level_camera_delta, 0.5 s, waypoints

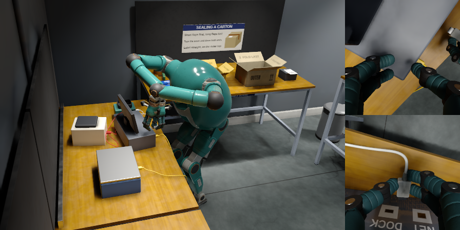R -53 998 1664, -10 99 1, 56 7 -82, 9, tips 0 -12 144, 12 12 146, -12 15 147. L -85 923 1534, -13 98 12, 59 -2 81, 22, tips 0 21 146, 12 -19 146, -12 -19 147. Base. Camera 1050, 2 48 87, 100 -4 0

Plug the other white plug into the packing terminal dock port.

R480501509493504501491t500527484i500477489m500474487 L490495505510461495501t500500500i500500500m500500500 B500500500
